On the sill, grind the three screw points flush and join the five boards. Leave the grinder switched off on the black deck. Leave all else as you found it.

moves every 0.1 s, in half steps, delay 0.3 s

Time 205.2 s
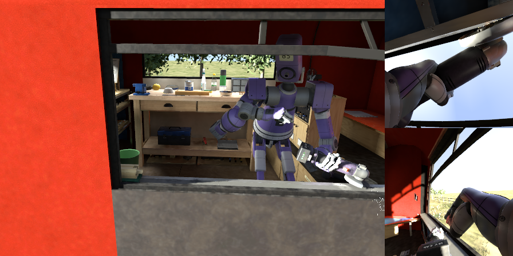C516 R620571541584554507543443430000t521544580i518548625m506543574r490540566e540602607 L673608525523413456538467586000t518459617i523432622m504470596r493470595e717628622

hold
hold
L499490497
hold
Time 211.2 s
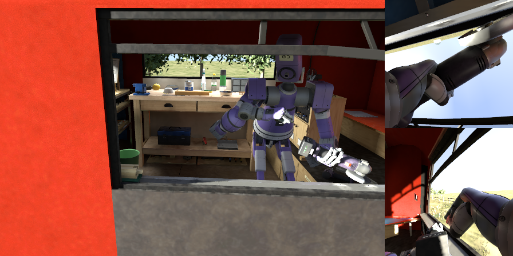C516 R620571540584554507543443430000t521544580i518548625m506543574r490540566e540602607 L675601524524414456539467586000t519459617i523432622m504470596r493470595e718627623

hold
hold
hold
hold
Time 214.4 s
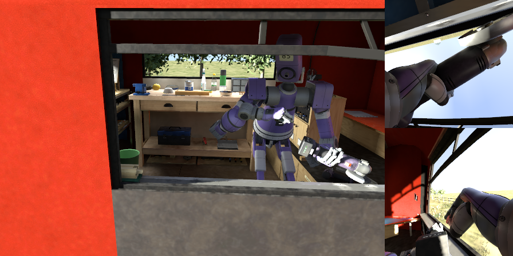C516 R620571540584554507543443430000t521544580i518548625m506543574r490540566e540602607 L675601524524414456539467586000t519459617i523432622m504470596r493470595e718627623

hold
hold
hold
hold
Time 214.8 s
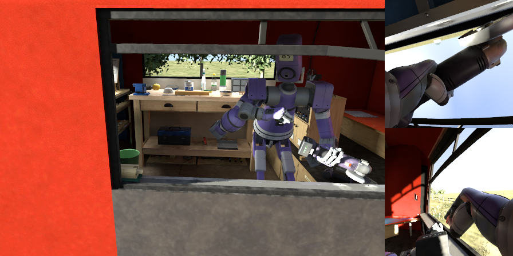C516 R620571540584554507543443430000t521544580i518548625m506543574r490540566e540602607 L675601524524414456539467586000t519459617i523432622m504470596r493470595e718627623

hold
hold
hold
hold
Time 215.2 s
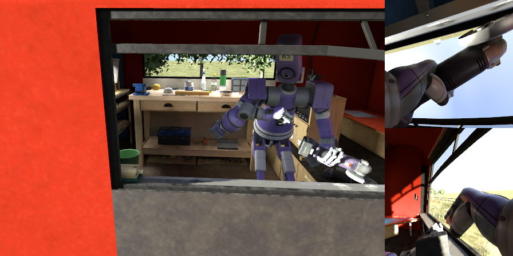C516 R620571540584554507543443430000t521544580i518548625m506543574r490540566e540602607 L675601524524414456539467586000t519459617i523432622m504470596r493470595e718627623

L503472510
L501458520
L486458535501504503500
R501500503 L468472547499508504500
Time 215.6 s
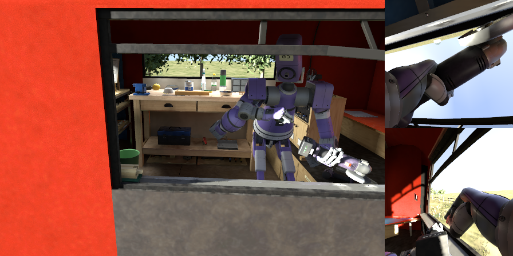C516 R620571540584554507543443430000t521544580i518548625m506543574r490540566e540602607 L675601524524414456539467586000t519459617i523432622m504470596r493470595e718627623

R510510496503496503500 L455486553496512505500
R524526488507490509500 L450494553494512504500
R551554475517478517500 L445498556494512504500
R574580467526468528500 L445498556493512506500
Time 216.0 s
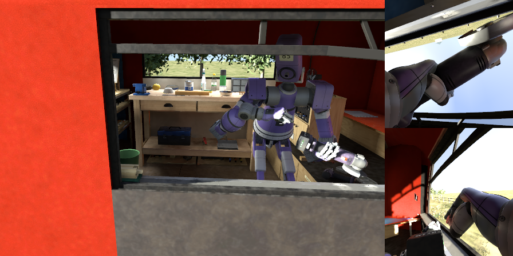C516 R620571540584554507543443430000t521544580i518548625m506543574r490540566e540602607 L671596531523413456542468585000t519459617i523432622m504470596r493470595e718627627

R582592468526464538500 L448500554493514506500
R579594480523464544500 L448500554494514504500
R571596507517470537500 L447498556494514504500
R560594528510478528500 L448496554494512504500
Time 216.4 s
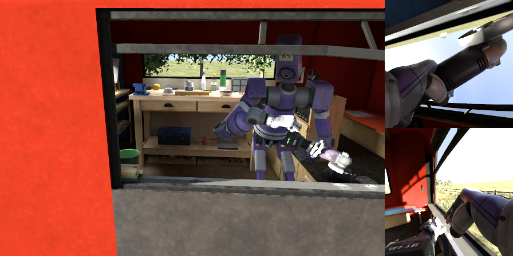C516 R630582536574562527560458432000t521544580i518548625m506543574r490540566e547601594 L660597543521411459550474583000t519459617i523432622m504470595r493470595e717628630

R539574537505490515500 L456496545494510504500
R525550534 L465494533496508505500
R514530525 L479492520499506504500
R508520518 L490490509
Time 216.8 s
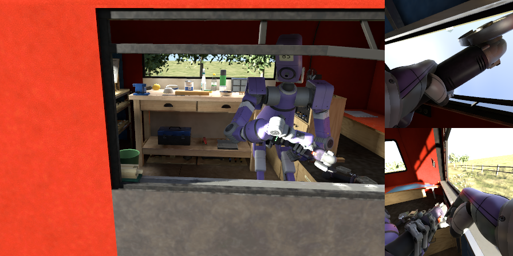C516 R644603537547573550582485445000t521544580i518548625m506543574r490540566e560599581 L649599555519409462558480579000t519459617i523432622m504470595r493470595e714629631

R500510515
R496506516 L500488500
R492500514
R490498515i500499500
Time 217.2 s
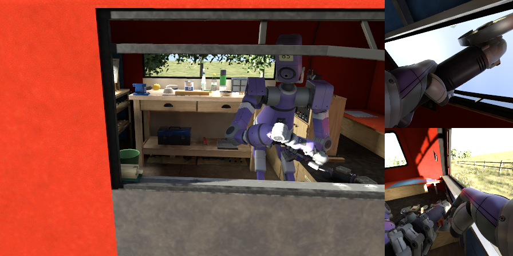C516 R647612543544574551583488445000t521544580i518548625m506543574r490540566e560603585 L643600560519409464562483576000t519459617i523432622m504470595r493470595e712629631

R487496516
R487496516i500496499
R490496515i500496499
R493496512i500495498
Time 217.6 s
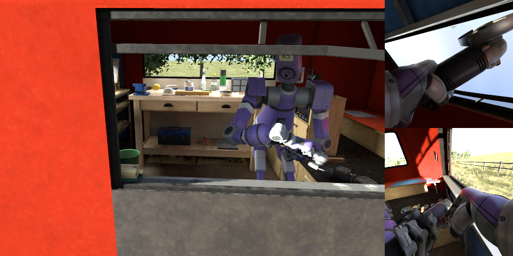C516 R646612545545574550583487445000t521544580i517551625m506543574r490540566e558604587 L643600561519409464562483577000t519459617i523432622m504470595r493470595e712629632

R497494503i501494498
R498490495i501494498
R495480485i501490497
R489470478i501491497
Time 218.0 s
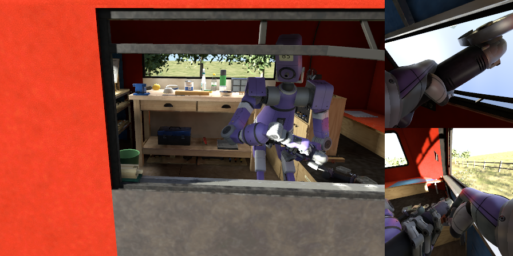C516 R644611547545574550583487445000t521544580i516552626m506543574r490540566e556604589 L643600561519409464562483576000t519459617i523432622m504470595r493470595e712629632

R489472480
R493480486i500502501
R496490494 L503488499502500501500
hold
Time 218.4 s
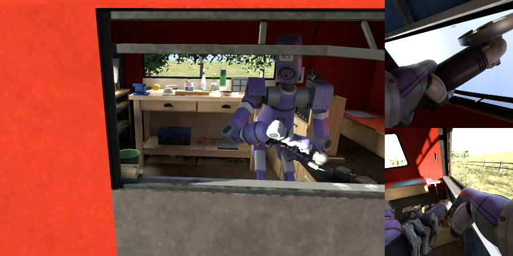C516 R642608544545574551583488445000t521544580i518545623m506543574r490540566e556602586 L643600560519409464562483576000t519459617i523432622m504470595r493470595e712629631

R500498500i500502501
L500488500
hold
hold
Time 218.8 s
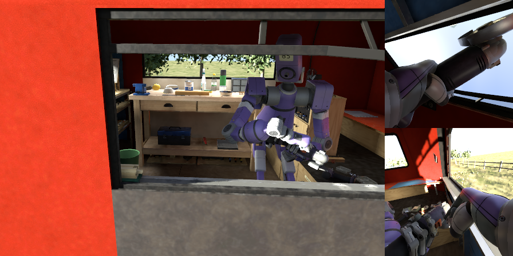C516 R641605542545574551583488445000t521544580i518546624m506543574r490540566e557600585 L643600560518408465562483576000t519459617i523432622m504470595r493470595e712629631

hold
hold
hold
hold
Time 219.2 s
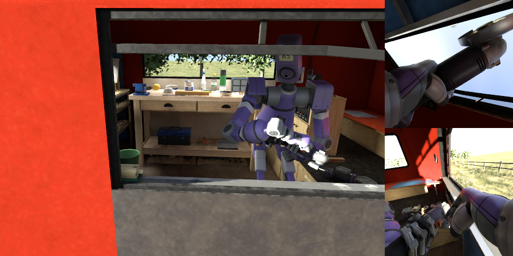C516 R641605542545574551583488445000t521544580i518548625m506543574r490540566e557600584 L643600561518408465562483576000t519459617i523432622m504470595r493470595e712629631

hold
hold
B500500501
B500499506
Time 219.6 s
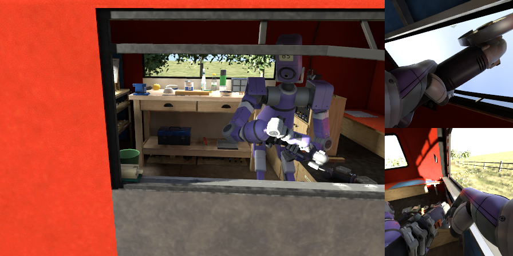C516 R641605542545574551583488445000t521544580i518548625m506543574r490540566e557600584 L643600561518408465562483576000t519459617i523432622m504470595r493470595e712629631

B500499515
B500498524
B500498531
B499497539
B499496546
